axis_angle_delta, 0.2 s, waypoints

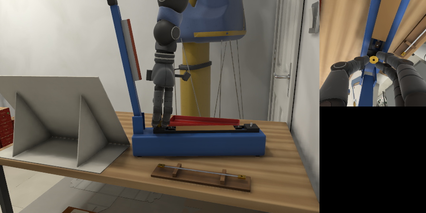R 254 -1003 109, -9 -9 -99, 68 -73 1, 16, tips 0 -20 176, 15 19 177, -15 18 177. Base. Camera 694 -1597 356, -57 78 -27, 81 58 -4

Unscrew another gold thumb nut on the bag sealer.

position: -0.1 -0.1 0.0; rotation: 0.00 0.00 1.00 23.0; gripper: 0.0; thumb: 0.0 1.0 -0.4; index: 0.0 -0.8 -0.3; middle: 0.0 -0.7 -0.2
base: 0.0 0.0 0.0
